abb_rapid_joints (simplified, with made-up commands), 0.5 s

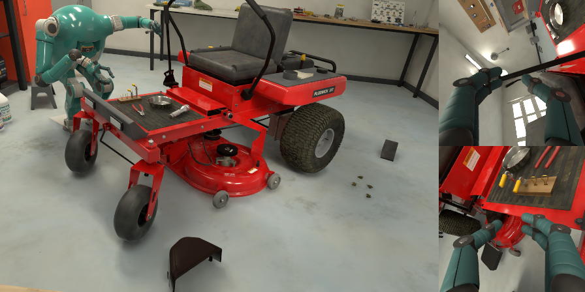R joints 52 27 -4 132 38 -78 123, 549 -69 564, 57 60 -56, 32 -79 -52, 32, tips 0 -25 146, 12 24 146, -12 24 146. L joints -28 64 71 137 -11 12 72, 474 356 824, 86 -50 2, 26 42 -87, 32, tips 0 25 145, 12 -24 146, -12 -24 146. Torso joints 126. Base. Camera 2377 -1112 1189, -58 68 -45, 73 68 10
T_ROB_R: MoveAbsJ [51.5,26.9,-4.4,132.4,38.4,-77.6,122.8], v10, fine, tool0;
T_ROB_R: g_MoveTo 31.9;
T_ROB_R: Set_thumb [0.0,-25.0,145.6];
T_ROB_R: Set_index [11.5,24.0,146.3];
T_ROB_R: Set_middle [-11.5,24.0,146.3];
T_ROB_L: MoveAbsJ [-27.7,64.0,70.8,136.9,-11.1,12.3,72.0], v10, fine, tool0;
T_ROB_L: g_MoveTo 31.7;
T_ROB_L: Set_thumb [0.0,24.8,145.2];
T_ROB_L: Set_index [11.5,-24.0,146.5];
T_ROB_L: Set_middle [-11.5,-24.0,146.5];
Set_torso [125.7];
Set_base [0.0,0.0,0.0];

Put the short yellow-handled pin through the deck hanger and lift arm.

T_ROB_R: MoveAbsJ [55.2,26.3,-5.3,131.2,37.6,-81.2,125.3], v30, fine, tool0;
T_ROB_R: g_MoveTo 32.0;
T_ROB_R: Set_thumb [0.0,-25.3,145.7];
T_ROB_R: Set_index [11.5,23.6,147.1];
T_ROB_R: Set_middle [-11.5,23.6,147.1];
T_ROB_L: MoveAbsJ [-28.1,61.3,67.8,137.2,-6.7,11.2,75.9], v60, fine, tool0;
T_ROB_L: Set_thumb [0.0,25.1,146.0];
T_ROB_L: Set_index [11.5,-24.2,145.8];
T_ROB_L: Set_middle [-11.5,-24.2,145.8];
